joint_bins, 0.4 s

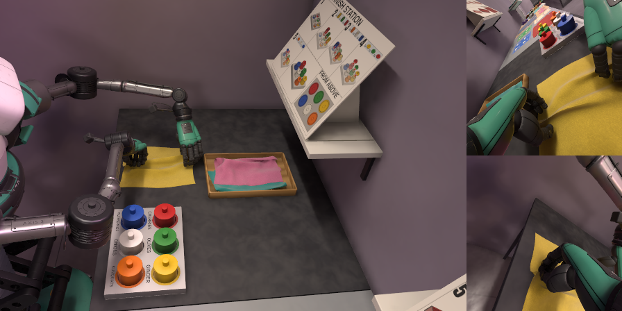R joints 93 -9 -94 82 -112 49 -160, 387 293 794, 0 3 -100, 24 97 3, 0, tips 15 49 120, 21 56 125, 4 53 124, -13 51 122, -28 54 110. L joints 80 62 -69 74 115 -71 -72, 573 326 795, 2 -2 -100, -26 96 -2, 34, tips 15 -27 124, 21 -78 126, 4 -74 125, -13 -74 122, -28 -76 109. Torso joints 158. Base. Camera 544 -732 1694, 15 76 -64, 99 -11 10

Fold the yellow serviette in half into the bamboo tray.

128 128 128 128 128 128 128 0 128 128 128 128 128 128 128 128 128 128 128 128 128 128 128 127 129 129 127 129 127 126 78 129 120 126 128 132 127 128 129 128 128 130 128 128 132 128 128 128 128 128
